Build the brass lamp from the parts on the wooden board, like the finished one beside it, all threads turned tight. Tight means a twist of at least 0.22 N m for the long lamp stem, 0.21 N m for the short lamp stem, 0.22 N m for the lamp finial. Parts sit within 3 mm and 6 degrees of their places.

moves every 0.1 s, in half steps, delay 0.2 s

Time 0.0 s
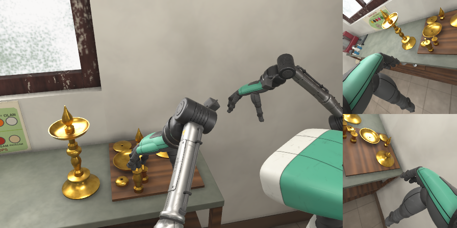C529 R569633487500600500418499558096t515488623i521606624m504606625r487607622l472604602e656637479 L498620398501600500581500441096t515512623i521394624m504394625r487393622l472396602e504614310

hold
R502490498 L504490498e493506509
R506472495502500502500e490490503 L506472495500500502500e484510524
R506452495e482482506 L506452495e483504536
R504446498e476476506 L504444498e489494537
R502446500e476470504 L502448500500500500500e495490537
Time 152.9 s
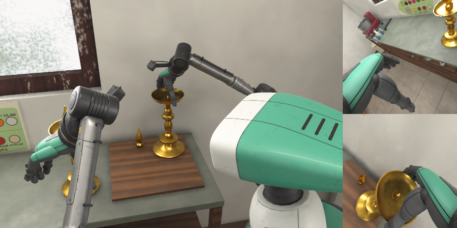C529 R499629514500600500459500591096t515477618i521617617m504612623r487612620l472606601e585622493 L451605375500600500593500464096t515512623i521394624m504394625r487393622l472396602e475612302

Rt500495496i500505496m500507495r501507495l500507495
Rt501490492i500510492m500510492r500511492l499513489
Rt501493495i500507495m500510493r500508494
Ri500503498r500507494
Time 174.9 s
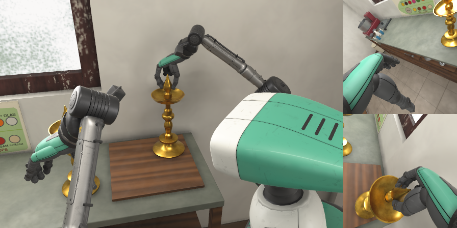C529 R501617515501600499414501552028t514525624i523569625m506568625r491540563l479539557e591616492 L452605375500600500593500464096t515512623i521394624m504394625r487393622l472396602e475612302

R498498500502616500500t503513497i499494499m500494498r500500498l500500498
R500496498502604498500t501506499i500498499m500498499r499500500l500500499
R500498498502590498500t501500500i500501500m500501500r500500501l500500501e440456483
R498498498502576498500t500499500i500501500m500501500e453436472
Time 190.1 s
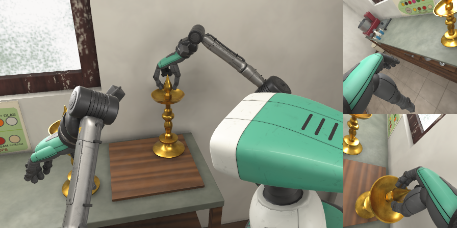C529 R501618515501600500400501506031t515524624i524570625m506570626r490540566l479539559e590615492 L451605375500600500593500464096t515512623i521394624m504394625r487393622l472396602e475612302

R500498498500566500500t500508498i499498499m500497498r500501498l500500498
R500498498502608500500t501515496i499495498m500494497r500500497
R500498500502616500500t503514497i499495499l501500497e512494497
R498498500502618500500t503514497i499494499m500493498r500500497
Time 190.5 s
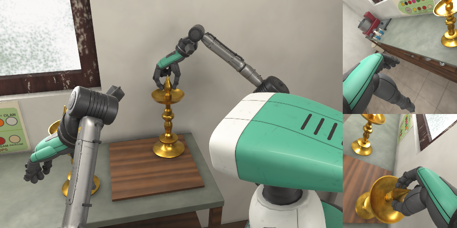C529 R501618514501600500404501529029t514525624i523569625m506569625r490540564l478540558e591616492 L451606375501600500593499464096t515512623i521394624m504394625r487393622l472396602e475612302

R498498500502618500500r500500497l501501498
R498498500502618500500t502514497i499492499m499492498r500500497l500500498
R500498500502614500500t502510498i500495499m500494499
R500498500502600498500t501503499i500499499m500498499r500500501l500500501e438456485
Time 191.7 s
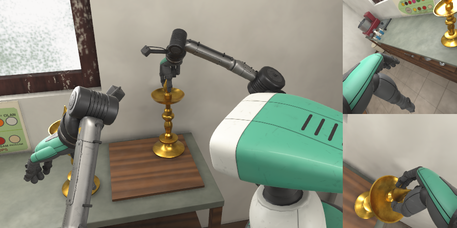C529 R500618515501600499456501590035t515522624i523572625m506573626r491540562l479540556e587609490 L452605376500600500593500464096t515512623i521394624m504394625r487393622l472396602e475613302

R502498498500384502500i500501500r500500502l500500502
R502498500498384502500t501503500i500498500m500497500r499500503l500500503
R502500502498384502500t501505500i500496500m500494500
R500500500498398502500
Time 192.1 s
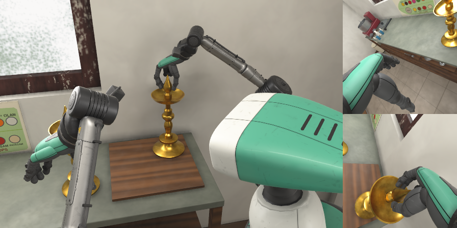C529 R500618514501600500408501538036t514521624i523572625m506572626r491540564l479540558e592615491 L451606375501600500593500464096t515512623i521394624m504394625r487393622l472396602e475612302

R500500500498474502500t499500500i500501500m500499499
R500500498500558500500t500506499i500499500m500498499r500500499l501500499
R502500498502606498500t501513497i500496499m500495498r500500497l501500497
R500498500502616500500t503517496i499493499m500493498
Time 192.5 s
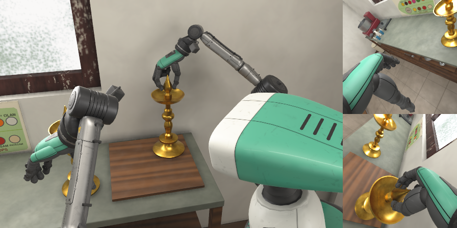C529 R500618515501600500400501507031t514523624i523570625m506569625r490540566l479539560e590615492 L451606376501600500593499464096t515512623i521394624m504394625r487393622l472396602e475613302

R498498500502618500500t503515496m500492497r500500497l501500497e492482497
R498498500502618500500i499492498m499491497r500500497
R498496500502618500500t503515496l500500498
R498496500502616500500t502511498i499495499m500494499
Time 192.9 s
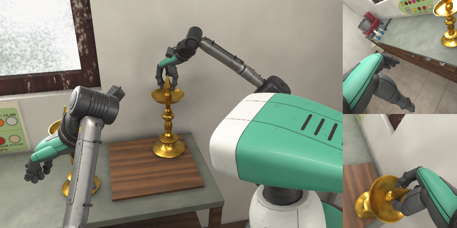C529 R500618515500600499437501577028t514525624i523569625m506569625r490540562l479540556e589613491 L451606375501600500593499464096t515512623i521394624m504394625r487393622l472396602e475613302

R500496500502602498500t501504500i500499500m500498500r500500501l501500500e436454486
R500496500502588498500t500500499i500501500m501501500l500500501e444452481
R500496500502570498500t500499500i500502500m500502500l500500501e459440473
R500498500502508500500i500502500m500502499e507466487
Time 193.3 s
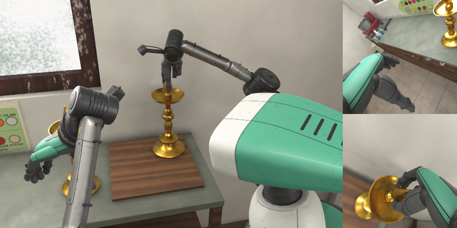C529 R500618515500600499496501600030t514524624i524569625m506569626r490540561l479540555e580607490 L451605375500600500593500464096t515512623i521394624m504394625r487393622l472396602e475612302

R502498500500436500500t500498500i500503500m500502499e549520512
R502502500498394500500i500502500
R502502502500384500500m500501500e558572523
R502500500500384502500t501499500r500500502l501500501
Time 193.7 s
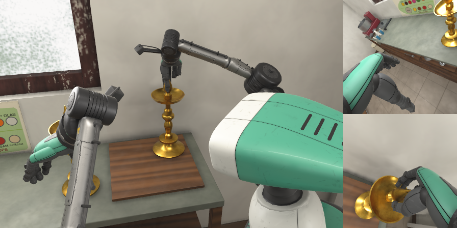C529 R500618515501600499487501599035t514522624i524572625m507572625r490540562l478540556e580602488 L451606375501600500593499464096t515512623i521394624m504394625r487393622l472396602e475612302

R502500500500384502500l500500502
R502496498498382502500r500500502
R502498500498382502500t501502500i500498500m500498500r500501503l500499502
R502498500498384502500t501504500i500495500m500496500
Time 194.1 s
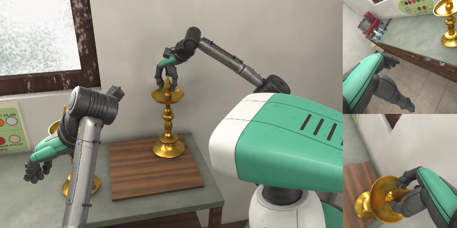C529 R500618514501600500419501558036t514521624i523573625m506573625r490540564l478540558e591614491 L451606375501600500593499464096t515512623i521394624m504394625r487393622l472396602e475613302

R500498500498388502500t500504500m500496500
R500498500498424504500t500504500i500496500m500501500
Ri500499499m500499499r500500499
Rt500510498i500497499m500496499r500500497l501501498
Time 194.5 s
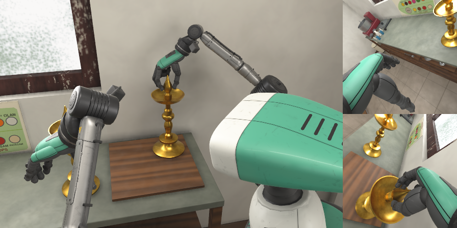C529 R500618514500600500402500479031t516523624i524568625m506570625r490540566l478539559e587614492 L451606376501600500593499464096t515512623i521394624m504394625r487393622l472396602e475612302

R500500500500500500500t500515496i499494498m500493498
Rr500500497l501501497
R500500500500504500500t500514496i499493499m499492498r500500497
R500500500502542498500r500500497l500500498
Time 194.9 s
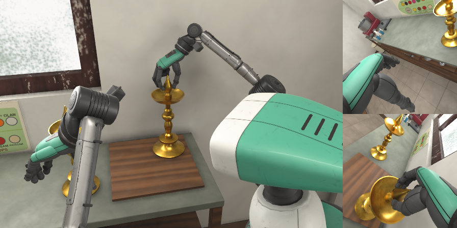C529 R501618514500600500403500477028t516526624i524567625m507569625r490540564l479540557e587614492 L451605375500600500593500464096t515512623i521394624m504394625r487393622l472396602e475612302

R498502502502586498500r500500497l500500498e538510499
R498502502500610498500m500493498r500500497l500500498
R500502502500616500500
R498502502500616500500t501515497r500501497l500501498
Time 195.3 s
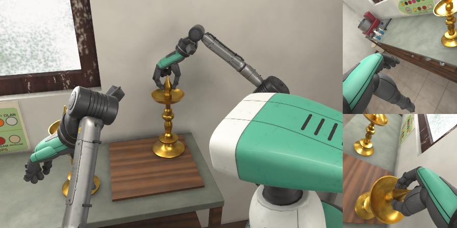C529 R500618514501600500403501525027t515525624i524567625m506569625r490540560l479540554e592615492 L451605375500600500593500464096t515512623i521394624m504394625r487393622l472396602e475612302

R498500502502616500500
R500500502502616498500e455462494
R500500502500616498500t501512497i499496499m500494498r500501499l500501499
R502500502500604498500t500504499i500498500m500498500r499500500l501500500
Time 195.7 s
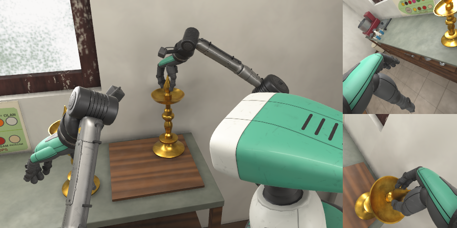C529 R500618515500600500452500588027t515525624i524567625m506569625r490541557l478541552e587611491 L451606375501600500593499464096t515512623i521394624m504394625r487393622l472396602e475612302

R502500500502586498500t500499500i500501500m500501500r500500501l500499501e444458483
R502500500502572498500t500499500m500501500l500499501e461440473
R502500500500514500500t500498500i500502500m500502500e505458484
R502498500498442502500t500498500i500502500m500502500
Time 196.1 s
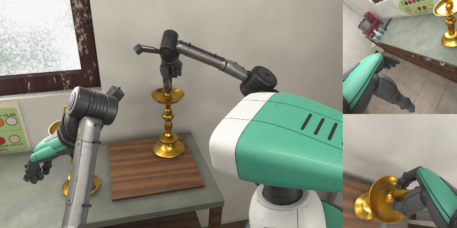C529 R500618515501600500515500599031t515523624i524568625m506570625r490541558l478540552e576602488 L451606376501600500593499464096t515512623i521394624m504394625r487393622l472396602e475612302

R502502500498396502500t500498500i500502500m500502500e565562526
R502500500498384502500
R500500500500382500500
R500498498500382502500i500501500r500499502l500500502
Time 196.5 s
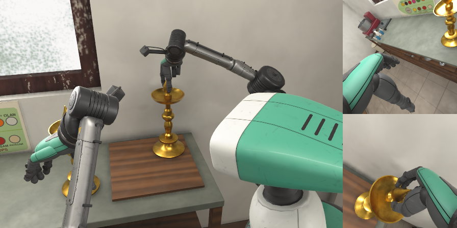C529 R500618515500600500470500595035t515522624i524571625m506572625r490541558l478540552e584605489 L452605375500600500593500464096t515512623i521394624m504394625r487393622l472396602e475612302

R502498498500382502500i500502500r500498503
R502498500498384502500t500502500i500498500m500499500r500499508l501499507
R502498502498384502500t500505500i500495500m500495500
R500498502498388504500t500505500
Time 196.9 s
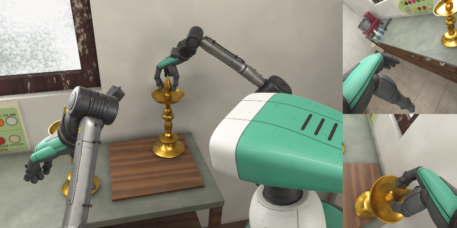C529 R500618514502600500405501533035t515521624i524572625m506572625r491540562l478540556e592615491 L451605375501600500593500464096t515512623i521394624m504394625r487393622l472396602e475612302

R500498500498456504500t500501500i499499500m501500500
R500498498500544502500t501506499i499497499m500498499r500500499l500500499
R502498498502602498500t501514496i499495498m500496498r500500497l500500497
R500498500502616500500t502516496i499493498m500494498
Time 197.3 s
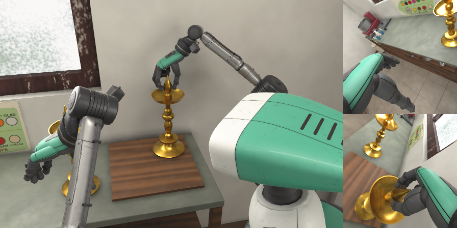C529 R500618515501600500400501503031t514524625i524569626m506570625r490540566l479539560e590615492 L451606376501600500593499464096t515512623i521394624m504394625r487393622l472396602e475612302

R498498500502616500500m500494498r500500497l501500497e494488499
R498498500502616500500i499491499m500492498r500500497
R498496502502618500500l501501498e457460494
R498498502502616500500t502513497i499493498m500494498r500500498l500500498
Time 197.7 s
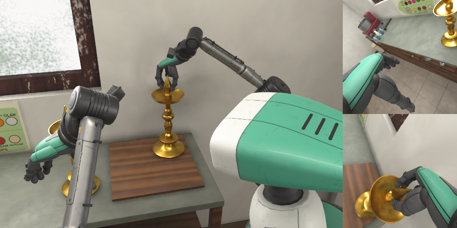C529 R500618515500600499434501575028t514526624i524568625m506569625r491540562l479539556e590614491 L451605375500600500593500464096t515512623i521394624m504394625r487393622l472396602e475612302

R500496500502604498500t501506499i499498499m500498499r499500500l500500499
R500496500502588498500t500501500i500501500m500501500r500500501l500499501e440456483
R500498500500576498500t500499500i500502500m500502500e455436472
R502496500500522500500t501499500i500502500m500502500l500500501e496454482
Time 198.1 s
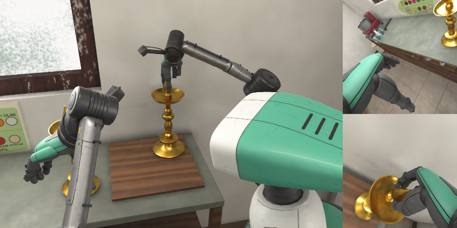C529 R500618515500600500501500600030t513524624i524569625m507570625r490540561l479539555e578606489 L451606375501600500593499464096t515512623i521394624m504394625r487393622l472396602e475612302

R502496500500450500500t501498500i500503500m500502500
R502500500500400500500m500502500e562558525
R502502502500384500500
R502502502498382500500m499500500r500500502l500500502
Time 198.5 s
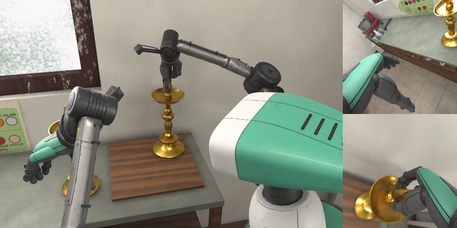C529 R500618514500600500481500598035t514522624i524572626m507573625r491540562l479539556e583605489 L451606375501600500593500464096t515512623i521394624m504394625r487393622l472396602e475612302

R500500498498384502500t501499500
R502498498500384502500r500500502
R502498500500382502500t501501500i499498500m500499500r499500503l500500502
R502498500498382502500t500505500i499494500m501495500l500500502
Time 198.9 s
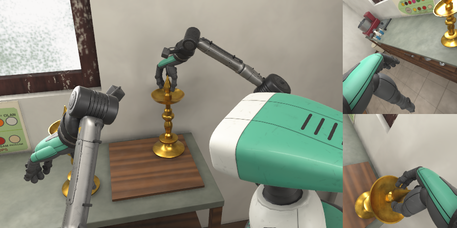C529 R500618514501600500421501562036t514521624i524572626m506573625r491540564l479539557e591613491 L451606375501600500593499464096t515512623i521394624m504394625r487393622l472396602e475612302

R502500500498386502500t500505500i500495500
R500500500498450502500t500501500i500499500m501500500
R500500500500538502500t500506499i500497499m500498499r500501499l500500499
R500500500500596500500t501513497i499495498m499496498r500500497l501500497
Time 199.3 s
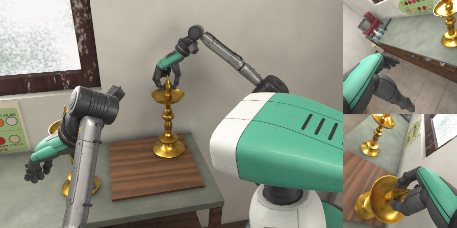C529 R500618515501600500401501488030t515524625i524569626m507569625r490540566l478539559e589614492 L451606376501600500593500464096t515512623i521394624m504394625r487393622l472396602e475612302

R500498500502614500500t502516496i499493498m499494498
R498498500502616500500r500500497l501501497
R498498500502618500500t503515496i499491498m500493498r500500497e478472496
R498498502500618500500r500500497l500500498
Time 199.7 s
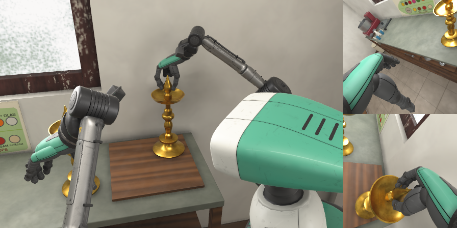C529 R500618514501600500413501550028t514526624i524569625m506569625r490540563l479539557e592616492 L452605375500600500593500464096t515512623i521394624m504394625r487393622l472396602e475612302

R500498502502616500500t502513497i499492498r500500498l500500498
R500498500502604498500t501506499i499497499m500497499r500501500l500500499
R500496500502588498500t499500500i500501500m500501500r500500502l500500501e440460485
R498498500500576498500t500499500i500501500m500502500e454440474
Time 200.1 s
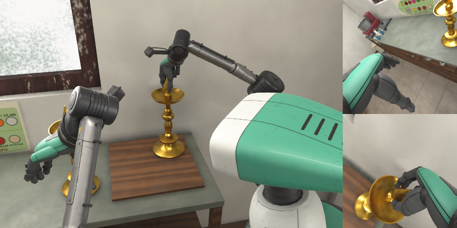C529 R500618515500600500485500599029t515525624i524568625m506569625r490540560l479540554e581608490 L451606375501600500593500464096t515512623i521394624m504394625r487393622l472396602e475612302

R502496500500534500500t500499500i500502500m500502500r500500501e490448479
R502498500500462500500t501499500i500503500m500502500
R502502500498406500500e562550523
R502502500498386500500
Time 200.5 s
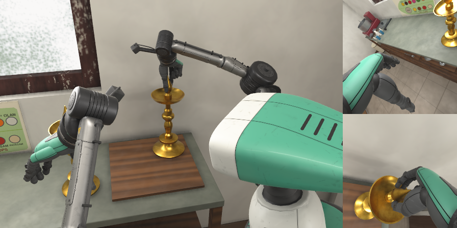C529 R500618515500600500505500600033t514523624i524571625m506571625r490540562l478540555e579601487 L451606375501600500593499464096t515512623i521394624m504394625r487393622l472396602e475612302

R502500500500382502500t500499500r500500501l501500501e554568519
R500498498500382502500r500500502l500500502
R502500500500382502500l500500502
R502498500498384502500t501499500r500500502l500500502
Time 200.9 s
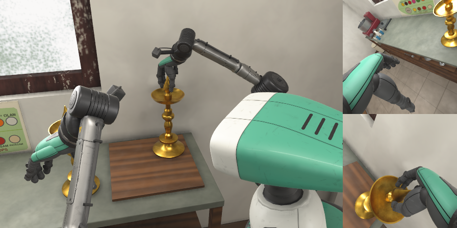C529 R500618515501600500431501572035t514522624i524572625m506572625r490540563l479540556e590613491 L451606375501600500593499464096t515512623i521394624m504394625r487393622l472396602e475612302

R502500500498384502500t501505500i499495500m500496500r500500502l501499503
R502498500498382502500
R502498500498408502500m500496500
R500498500498452502500t500504499i500499499m500499499l500500499
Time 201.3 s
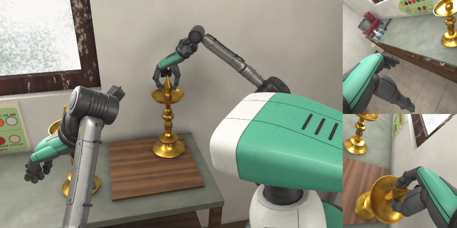C529 R500618514501600500400501509031t515523624i524569625m506570625r490540565l479539559e591616492 L451605375500600500593500464096t515512623i521394624m504394625r487393622l472396602e475612302

R500500500500486502500t500510498i500497499m500497499r500500497l500500498
Rt499511497m500497499l501500497
Rt499511498i499495500m500495499r500500497
R500498498500514500500t499514497i499493499m500493498r500500497l501501497
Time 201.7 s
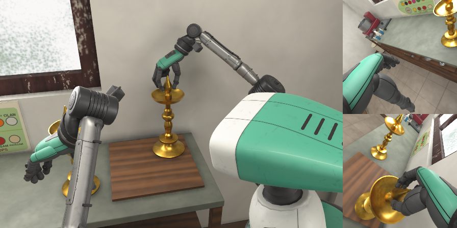C529 R501618515500600500403500477029t516525624i524569625m506569625r490540564l479539558e587614492 L451605375500600500593500464096t515512623i521394624m504394625r487393622l472396602e475612302

R500498498500538500500t499515496r500500497e520502500
R500498498500556500500t500517496i499492498m500492498r500500497l500500498
R500498498500564500500t502517496i499493498r500500497l500500498
R498498500500564500500m500491497l500500498
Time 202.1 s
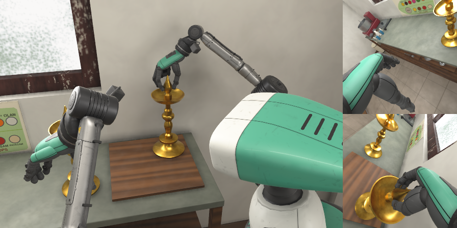C529 R501618514500600500400500494028t514525624i524567625m506569625r490540560l479540555e589615492 L451606375501600500593499464096t515512623i521394624m504394625r487393622l472396602e475612302

R498498500500564500500
R498498500500564500500r500501499l500501498
R498498500500566498500t503519495i499492498m500491497
R498498500500564498500t503517495i499493498m500492497r499501499e492482497
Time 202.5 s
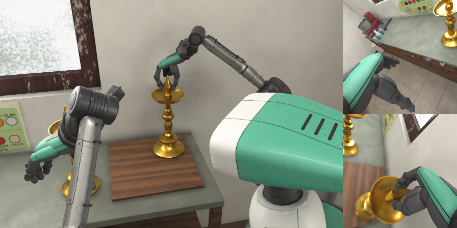C529 R500618514500600500410500543027t514525624i524567625m506569625r491540558l479540552e592616492 L451606375501600500593500464096t515512623i521394624m504394625r487393622l472396602e475612302

R498498500502564500500t503519495i499492498m499491497r499501499l500501499
R500498500502564500500t503522494i498491498m499490497
R500498500500564500500t503519495i498492498m500491497r500502499
R498498500500564498500t503521494i498491498m500490497
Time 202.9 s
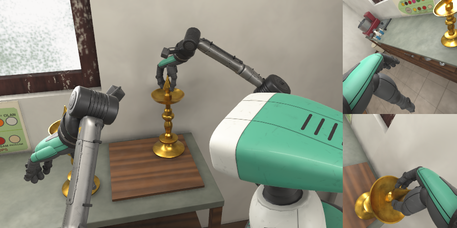C529 R500618514500600500434500575027t515525624i524567625m506568625r490541557l478541551e591614491 L451606375501600500593500464096t515512623i521394624m504394625r487393622l472396602e475612302

R498498502500566498500m500490496
R500498502500566498500t503523493i499490497m500489496
R500498502500564500500
R500498500500564500500t501512497i499495499m500494498e459464486
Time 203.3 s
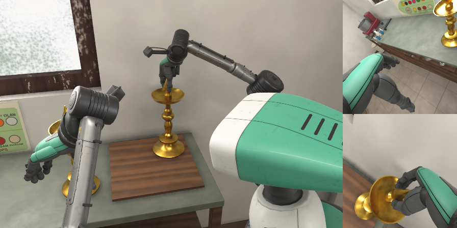C529 R500618515500600500475500597027t515525624i524567625m506568625r490543556l478541551e584609491 L451606375500600500593500464096t515512623i521394624m504394625r487393622l472396602e475612302

R500498500500564498500t501500500i499500500m499500500e462448477
R500498500500526498500t501499500i499501500m500501500e492454481
R500498498500458500500t501499500i500502500m500502500
R502500498498406500500t500498500i500502500m500502500
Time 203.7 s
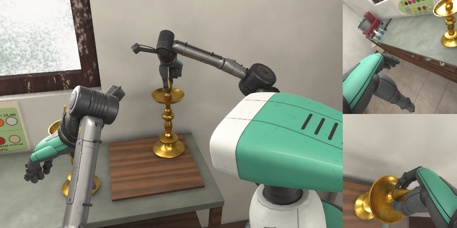C529 R500618515500600500517500599030t514524625i524568626m506570626r490543556l478541551e576600487 L451606375501600500593499464096t515512623i521394624m504394625r487393622l472396602e475612302

R504500500498386500500t500497500i500503500m500502500e563572527
R502500500500382502500t500497500i500503500m500503500
R502500500500382502500t500498500i500503500m500501500r500499501l500499501
R502500498498384502500r500497503
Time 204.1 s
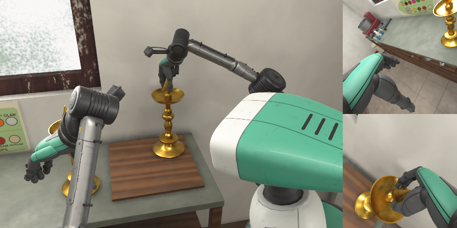C529 R500618515501600499456501590035t515522625i524571626m506572626r490543556l478541551e585607490 L452605375500600500593500464096t515512623i521394624m504394625r487393622l472396602e475612302

R504500498498384502500r500498506l500498505
R504500500498384502500t500506500i500494500m500494500r500499509l501498508
R504500502498382502500i500494500l501499507
R502498500498408502500t500506500i500494500m500494500
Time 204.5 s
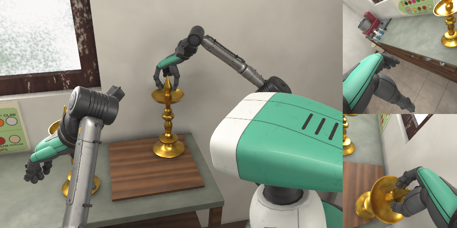C529 R500618514501600500402501519035t515522625i524572626m506572626r490540563l478539556e591615492 L451606375501600500593500464096t515512623i521394624m504394625r487393622l472396602e475612302

R500498498498452502500t500501499i500498499m500498499
R500498498500486502500t500510498i499495499m500495498r500500499l500500499
Rt501519495i499492498m500492497r500500497l500500497
Rt501525492i499489497m500489496l501500497
